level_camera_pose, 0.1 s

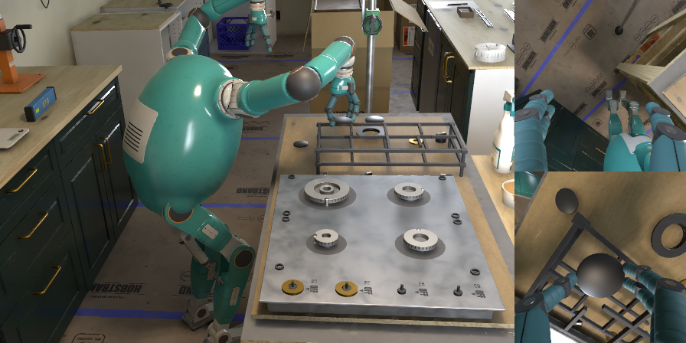R 238 734 1792, -1 100 0, 81 1 58, 62, tips 0 -40 146, 12 39 147, -12 39 147. L -24 637 2376, 0 100 0, 55 0 -84, 126, tips 0 75 145, 12 -74 147, -12 -74 147. Base. Camera 868, -2 45 89, 100 5 0
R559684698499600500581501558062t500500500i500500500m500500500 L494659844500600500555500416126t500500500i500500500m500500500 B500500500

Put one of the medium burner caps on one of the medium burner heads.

R565683684500600499581501559047t500516498i500486498m500486499 L494659844500600500555501416126
